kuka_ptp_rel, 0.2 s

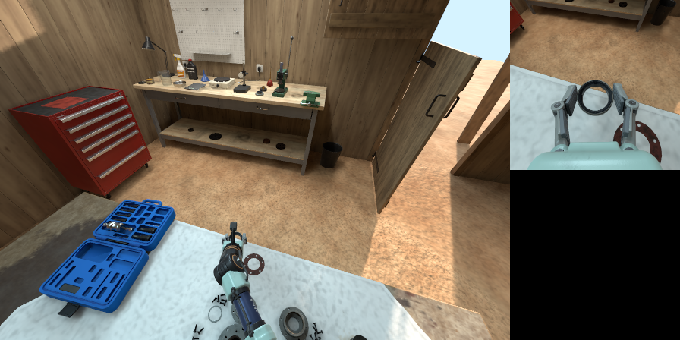R joints 28 30 56 -35 -40 -136, 562 -395 828, 47 -67 -58, -82 -58 0, 60. Torso joints 262. Base. Camera 247 -71 1556, 43 -64 -63, -83 -56 0

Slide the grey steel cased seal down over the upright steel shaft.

PTP_REL {A1 -0.35, A2 -2.50, A3 12.00, A4 1.33, A5 -9.71, A6 -2.98}
GRIP(55.0)
